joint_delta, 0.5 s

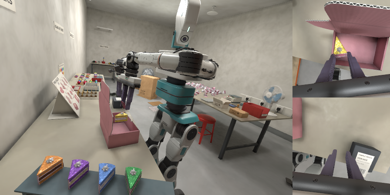R joints 84 77 -94 125 83 -83 50, 350 -332 901, 0 0 -100, -4 -100 0, 29. L joints 95 27 -94 104 87 -88 90, 452 87 964, 11 3 -99, 23 -97 -1, 37. Torso joints 385. Base. Camera 712 723 1236, -50 -82 -29, -87 48 13

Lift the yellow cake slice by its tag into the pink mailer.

R499500500500500501500500 L456287483367452537434499
